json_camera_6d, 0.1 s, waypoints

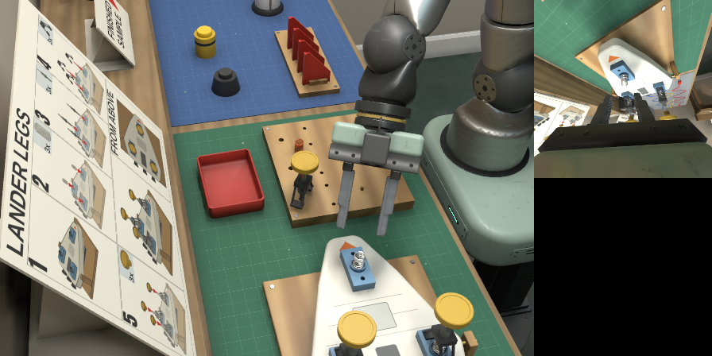R 121 56 837, -17 98 9, 97 18 -15, 40. Camera 796, 1 -69 -72
{"arm": {"position": [0.121, 0.056, 0.837], "rotation": [0.165, -0.058, 0.985, 0.972, 0.178, -0.153], "gripper": 0.040}}

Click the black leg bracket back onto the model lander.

{"arm": {"position": [0.109, -0.022, 0.878], "rotation": [0.158, -0.059, 0.986, 0.975, 0.168, -0.146], "gripper": 0.040}}
